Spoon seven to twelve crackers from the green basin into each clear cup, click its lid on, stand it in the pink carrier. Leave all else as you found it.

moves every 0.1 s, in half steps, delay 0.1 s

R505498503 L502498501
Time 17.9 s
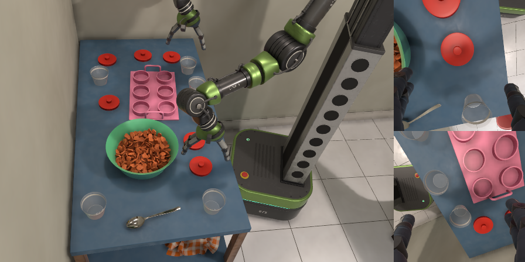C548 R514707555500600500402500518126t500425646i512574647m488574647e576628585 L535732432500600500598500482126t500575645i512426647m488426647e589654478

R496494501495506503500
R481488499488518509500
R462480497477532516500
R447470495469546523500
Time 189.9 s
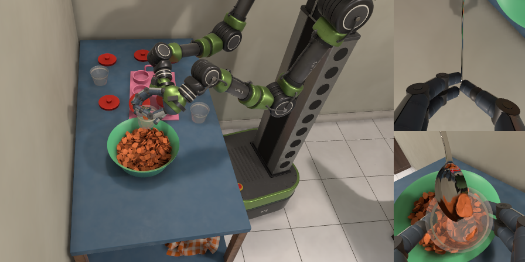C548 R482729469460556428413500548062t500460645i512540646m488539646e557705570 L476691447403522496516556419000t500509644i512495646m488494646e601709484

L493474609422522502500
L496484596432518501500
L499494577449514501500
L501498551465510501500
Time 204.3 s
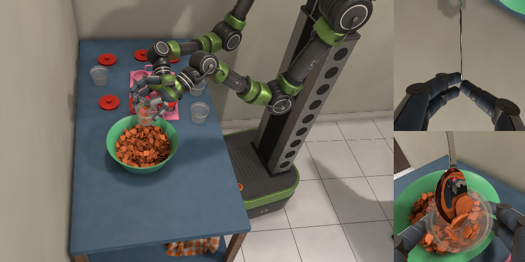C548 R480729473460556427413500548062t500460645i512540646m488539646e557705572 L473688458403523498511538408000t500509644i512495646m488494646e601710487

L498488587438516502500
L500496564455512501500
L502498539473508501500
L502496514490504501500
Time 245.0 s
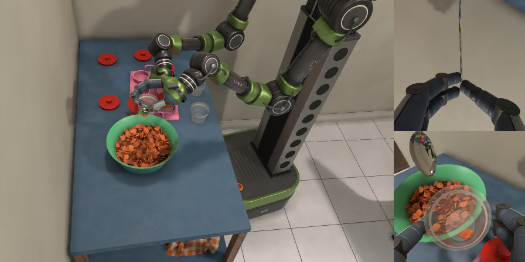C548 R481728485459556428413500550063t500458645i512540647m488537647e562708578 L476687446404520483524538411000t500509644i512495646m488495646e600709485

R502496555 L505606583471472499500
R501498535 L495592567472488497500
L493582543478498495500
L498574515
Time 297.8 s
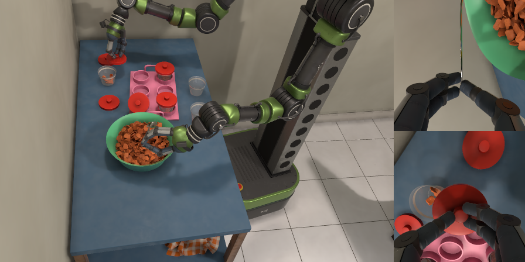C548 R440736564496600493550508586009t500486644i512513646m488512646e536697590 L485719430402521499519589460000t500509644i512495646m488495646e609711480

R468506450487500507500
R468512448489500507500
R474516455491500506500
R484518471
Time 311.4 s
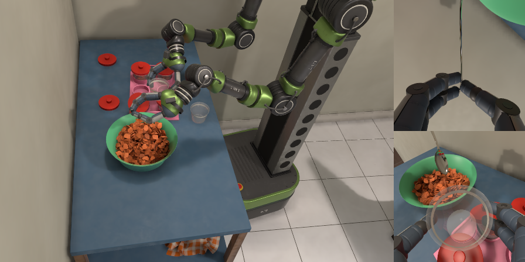C548 R488725502457559431415501553063t500460645i512541647m488539646e573712587 L474699445404520482526551418000t500509644i512495646m488495646e603710486

R464510482
hold
R498500499
hold
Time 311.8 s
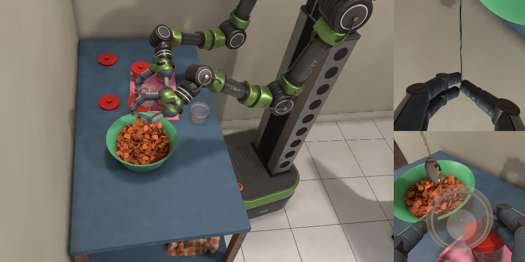C548 R480728497459556428413500549063t500460645i512541647m488539646e565710583 L474699446404520482526551418000t500509644i512495646m488495646e603710486

hold
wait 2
L495502530485502498500
L486508559472506495500
L481532579461508494500
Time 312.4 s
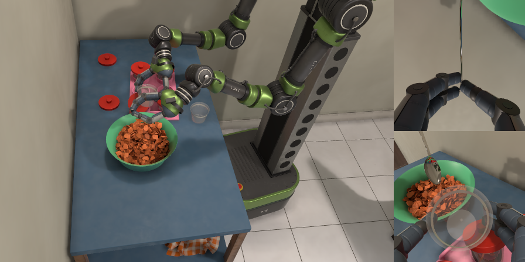C548 R480728497459556428413500549063t500460645i512541647m488539646e565710583 L474700447404520482526547416000t500509644i512495646m488495646e603710487

L483554577461508494500
L491570552472506495500
L498570523
L502568499
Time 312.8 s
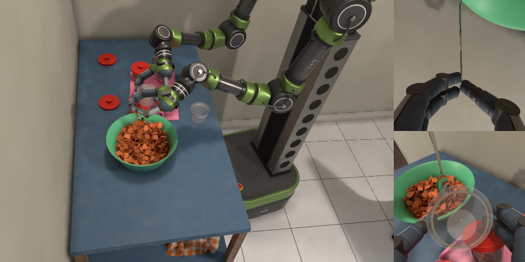C548 R480728497459556428413500549063t500460645i512541647m488539646e565710583 L471707458404521482524530408000t500509644i512495646m488495646e604711489

L506564482
L510548458502500501500
L515526432507498502500
L521502406517496504500
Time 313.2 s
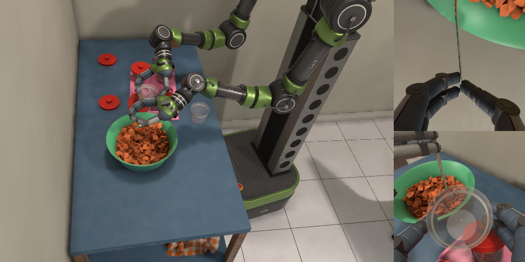C548 R480728497459556428413500549063t500460645i512541647m488539646e565710583 L471718456404520482523528407000t500509644i512494646m488495645e607711489

L525486388530494505500i500523487m500521488
L531478372548490508500
L535484363558486510500
L539512356567484511500
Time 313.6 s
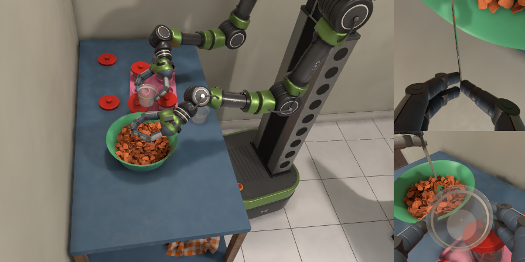C548 R480728497459556428413500549063t500460645i512541647m488539646e565710583 L475718439404521482525543413000t500508644i512494646m488495645e607711486

L539544364567484511500
L531564405554488509500
L518562456533492506500
L502544514504500501500
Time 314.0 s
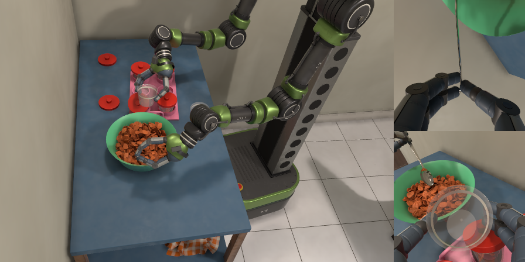C548 R480728497459556428413500549063t500460645i512541647m488539646e565710583 L481723416404521482528573437000t500508644i512495646m488495646e605710479

L491526552483504496500
L484514572474506494500
L484512574476504496500
L486516566489502499500
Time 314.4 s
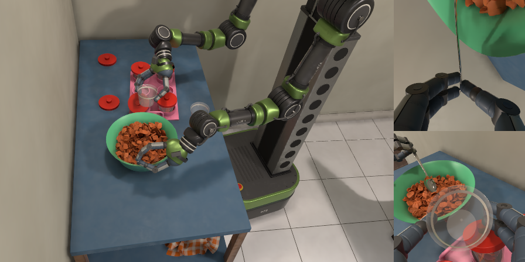C548 R480728497459556428413500549063t500460645i512541647m488539646e565710583 L480729421404521482528571435000t500508644i512494646m488495646e607711481

L492522556500500500500
L496520540511498503500
L501514529517496504500
R502498501 L506504515524496504500
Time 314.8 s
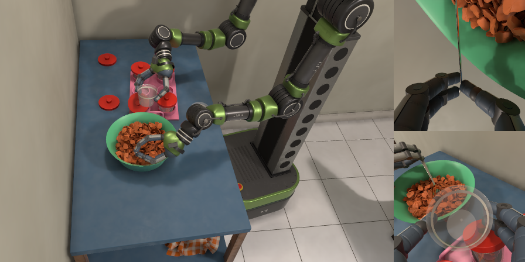C548 R480728497459556428413500549063t500460645i512541647m488539646e565710583 L478732431404521482528569433000t500508644i512495646m488495646e608711484

L509494504526496506500m500523486
L511486493528494505500
L511482487530494505500
L514482482534494505500
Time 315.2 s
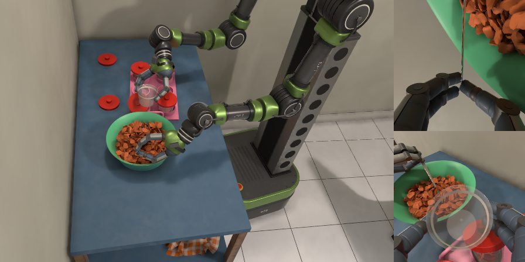C548 R480728497459556428413500549063t500460645i512541647m488539646e565710583 L479733432404520482527578444000t500509644i512496645m488494646e609711484

L517484477537494507500
L523484476539494506500
L526484475539498506500
L534480479534504505500
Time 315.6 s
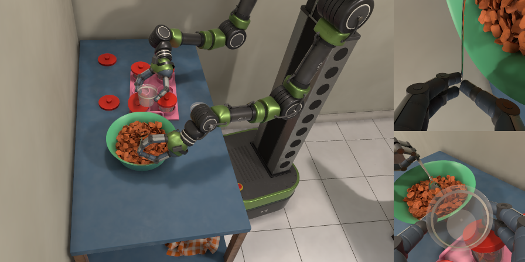C548 R480728497459556428413500549063t500460645i512541647m488539646e565710583 L482730429404521482526589462000t500509644i512496646m488494646e609711482

L539478484529512507500
L539480492519520508500
L533482500508524508500
L521488503502518506500
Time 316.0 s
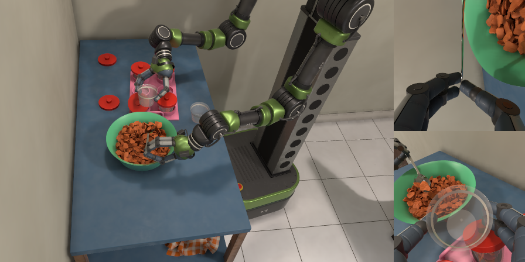C548 R480728497459556428413500549063t500460645i512541647m488539646e565710583 L488727426402519493520595478000t500509644i512496646m488494646e611712480

L511494503499510502500
hold
hold
L501498502
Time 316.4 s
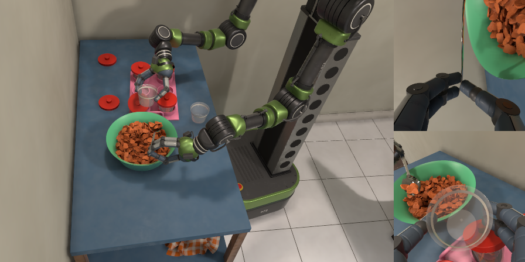C548 R480728497459556428413500549063t500460645i512541647m488539646e565710583 L490726426401517499517596476000t500509644i512496646m488494646e612712480

hold
hold
hold
L493480498501498498500
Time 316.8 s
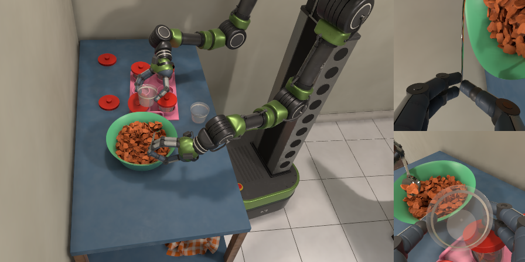C548 R480728497459556428413500549063t500460645i512541647m488539646e565710583 L490726426402517499517596476000t500509644i512496646m488494646e612712480

R501498498 L484458494503496495500
R500500477 L470428489504496493500
R500502451 L462410489504494493500
R501504423 L459402500502494491500
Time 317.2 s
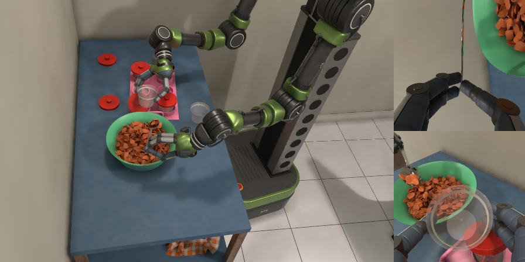C548 R480728495459556428413500549063t500460645i512541647m488539646e564710583 L487719425402520497520595478000t500509644i512496646m488494646e608711478

R501504409 L461404518498496492500
R502502413 L471424549488500495500
R502500427 L480444575479504497500
R503498456 L483456587461510500500
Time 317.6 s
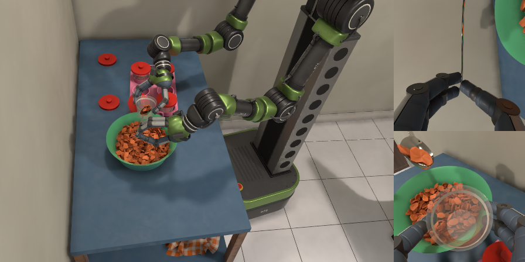C548 R480729479459556428413500549063t500460645i512541647m488539646e560707575 L480703430403524495525593474000t500509644i512496646m488494646e599708476

L483458585444514500500
L480456582430518502500
L478456584424520501500
L478452590420522502500
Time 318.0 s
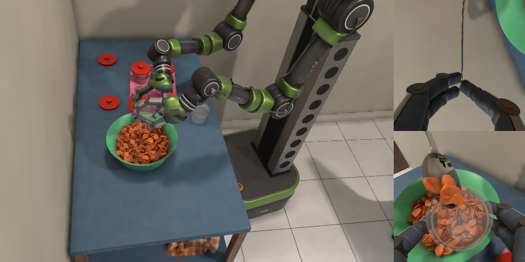C548 R480729476459556428413500549063t500460645i512541647m488539646e559706574 L477697442403523495522581445000t500509644i512496646m488494646e600709480

L480448598416522501500
L485452607414524502500
L488458613416524501500
L492468612420522502500
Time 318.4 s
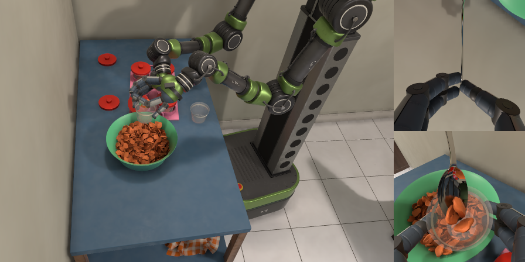C548 R480729476459556428413500549063t500460645i512541647m488539646e559706574 L473690459402522497512545412000t500509644i512496646m488494646e601710486

L496478604426520503500
L500490587438516502500
L501496566455512501500
L502498539473508501500
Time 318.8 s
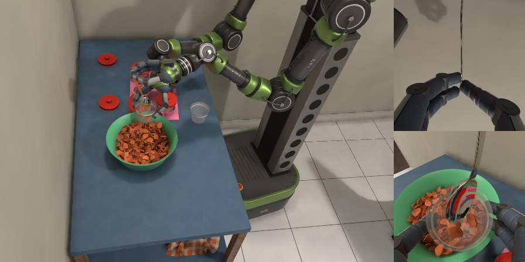C548 R480729476459556428413500549063t500460645i512541647m488539646e559706574 L472686475402521499502505400000t500509644i512495646m488494646e604711491

R502500499 L502494514490504501500
L502474483511498501500
R501498504 L501452450529492501500
R503496518 L504436398551486499500
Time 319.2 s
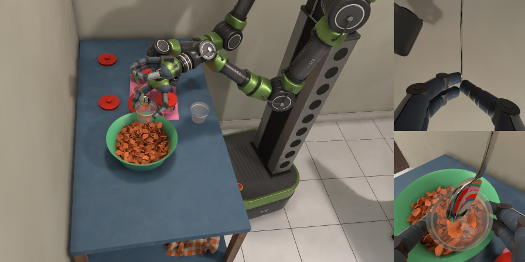C548 R480729476459556428413500549063t500460645i512541647m488539646e559706574 L471684477402521500500501400000t500509644i512495646m488494646e604711492

R501496537 L504444356564482500500
R502498555 L500490343565480502500
R502496570 L493546363552480503500
R503494576 L483594428528482505500i500521488m500524485
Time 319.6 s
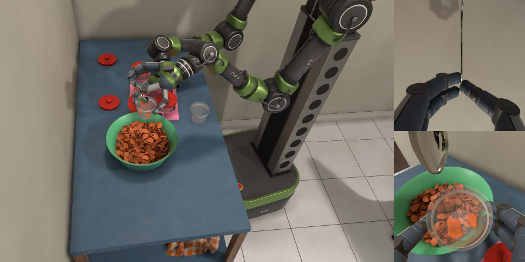C548 R480729482459556428413500549063t500460645i512541647m488539646e560707576 L472678455402520497510535407000t500509644i512495646m488494646e596708486

R504494578 L474612494508486506500
R501494568 L472616544491490506500
R502496555 L475612562483494505500
R500498533 L484598556480498503500
